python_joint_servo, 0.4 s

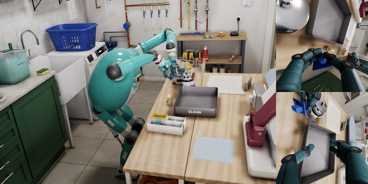R joints 150 103 -98 134 -81 48 -134, 484 -167 219, 53 49 -70, 74 14 66, 40, tips 0 -29 145, 12 28 146, -12 28 146. L joints 132 72 -87 127 -84 39 13, 452 -18 153, 21 -65 -73, 18 -70 69, 6, tips 0 11 145, 12 -7 144, -12 -16 146. Torso joints 347. Base. Camera 773 -1924 899, -28 87 -41, 96 27 -8
right.servo_j([2.616, 1.793, -1.717, 2.331, -1.408, 0.845, -2.333])
right.gripper.move(0.040)
right.move_thumb(0.000, -0.029, 0.145)
right.move_index(0.012, 0.028, 0.146)
right.move_middle(-0.012, 0.028, 0.146)
left.servo_j([2.309, 1.248, -1.511, 2.215, -1.460, 0.687, 0.233])
left.gripper.move(0.006)
left.move_thumb(0.000, 0.011, 0.145)
left.move_index(0.012, -0.007, 0.144)
left.move_middle(-0.012, -0.016, 0.146)
torso.move(0.347)
base.move(0.000, 0.000, 0.000)

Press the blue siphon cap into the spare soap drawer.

right.servo_j([2.629, 1.789, -1.695, 2.306, -1.177, 0.828, -2.275])
right.move_thumb(0.000, -0.028, 0.145)
left.servo_j([2.291, 1.252, -1.528, 2.191, -1.525, 0.538, 0.730])
left.gripper.move(0.000)
left.move_thumb(0.000, 0.000, 0.139)
left.move_index(0.012, -0.006, 0.144)
left.move_middle(-0.012, -0.001, 0.140)
